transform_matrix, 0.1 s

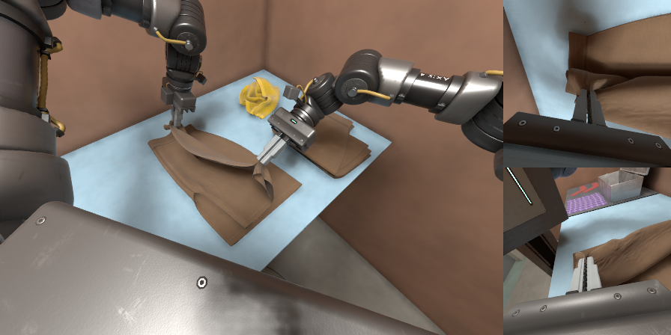R 389 73 1006, -74 49 -45, 55 83 0, 3. L 494 394 955, -21 31 -93, -54 -83 -15, 4. Base. Head 17 54. Camera 120 21 1349, 56 17 -81, 30 -96 0
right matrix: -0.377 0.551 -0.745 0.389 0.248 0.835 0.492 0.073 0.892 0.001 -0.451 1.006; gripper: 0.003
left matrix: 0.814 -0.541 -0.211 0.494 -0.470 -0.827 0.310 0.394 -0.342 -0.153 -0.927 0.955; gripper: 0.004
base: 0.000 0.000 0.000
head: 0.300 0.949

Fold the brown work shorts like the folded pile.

right matrix: -0.347 0.551 -0.759 0.400 0.234 0.834 0.499 0.066 0.908 -0.004 -0.419 0.976; gripper: 0.001
left matrix: 0.808 -0.538 -0.240 0.501 -0.448 -0.826 0.342 0.390 -0.382 -0.169 -0.909 0.937; gripper: 0.002
head: 0.301 0.949
